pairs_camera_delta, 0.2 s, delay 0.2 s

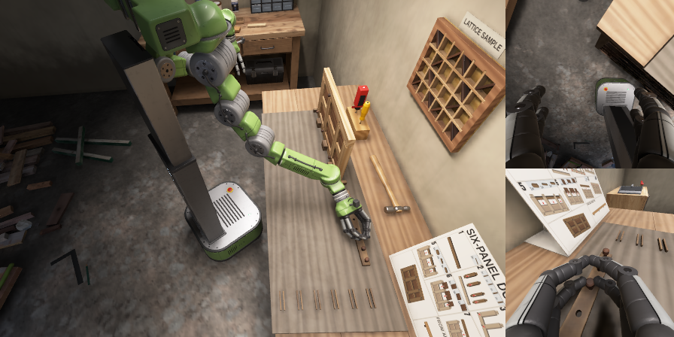R 412 251 944, 43 88 -20, -89 39 -22, 0, tips 18 -6 146, 18 5 147, -18 12 147, -18 -13 146. L -106 -576 1433, 7 62 78, 58 61 -54, 126, tips 18 74 147, 18 -74 147, -18 -74 147, -18 74 147. Base. Camera 989, -8 -62 -78

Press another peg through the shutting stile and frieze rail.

R: position x=+0 y=-2 z=-3 grip=+1 thumb thumb_x=+0 thumb_y=+14 thumb_z=-7 index index_x=+0 index_y=-20 index_z=-11 middle middle_x=+0 middle_y=-21 middle_z=-10 ring ring_x=+0 ring_y=+21 ring_z=-9 | L: position x=+0 y=+0 z=+0 | base forward=+0 left=+0 turn_left=+0.0
